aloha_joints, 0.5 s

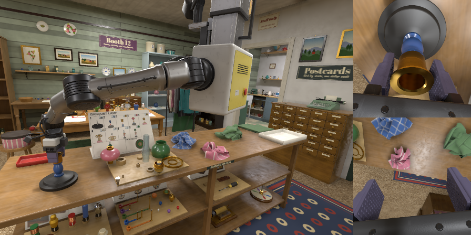R joints 164 76 -135 115 116 -109 37, 351 -434 587, 0 0 -100, 0 -100 0, 94. L joints 71 55 -101 62 93 -62 -129, 556 517 129, 0 0 -100, 69 -72 0, 50. Torso joints 500. Base. Camera -319 811 524, 56 -80 -23, -81 -58 6
[1.246, 0.953, -1.766, 1.074, 1.624, -1.078, -2.256, 0.53, 2.869, 1.328, -2.354, 2.006, 2.018, -1.908, 0.639, 1.00, 0.500, 0.000, 0.000, 0.000]

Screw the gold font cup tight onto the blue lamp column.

[1.244, 0.950, -1.774, 1.071, 1.629, -1.069, -2.549, 0.45, 2.869, 1.331, -2.355, 2.009, 2.016, -1.908, 0.639, 1.00, 0.501, 0.000, 0.000, 0.000]
